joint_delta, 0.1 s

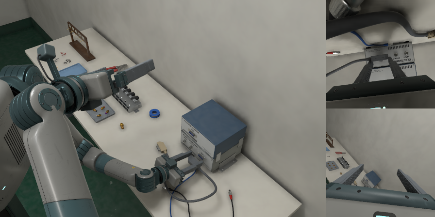R joints 91 17 -38 126 -104 76 16, 463 106 696, 34 89 -31, 90 -20 40, 128. L joints 8 10 -23 99 -58 -74 73, 646 350 70, 68 69 -26, -71 70 0, 57. Torso joints 799. Camera 641 -470 1131, -11 72 -69, 99 14 -1

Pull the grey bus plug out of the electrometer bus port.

L502501502523499479464490
